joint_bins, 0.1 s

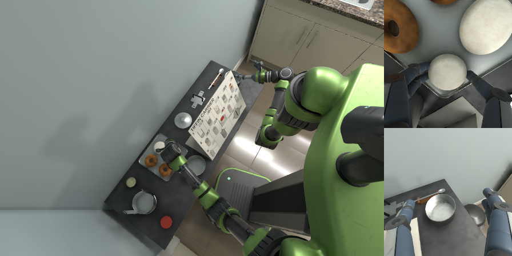R joints 93 0 109 73 -104 33, 265 -661 951, 71 -54 -45, -61 -80 0, 126, tips 0 -75 146, 12 74 147, -12 74 147. L joints -30 17 83 21 -66 147, 539 -90 804, 0 0 -100, 49 -87 0, 68, tips 0 43 145, 12 -42 147, -12 -43 147. Torso joints 609. Base. Camera 296 161 1937, 15 -35 -92, -95 -31 -4

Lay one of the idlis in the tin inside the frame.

128 128 128 128 128 128 255 128 128 128 128 128 128 128 128 128 128 128 134 127 122 130 107 128 128 128 128 128 128 128 128 128 128 128 128 128
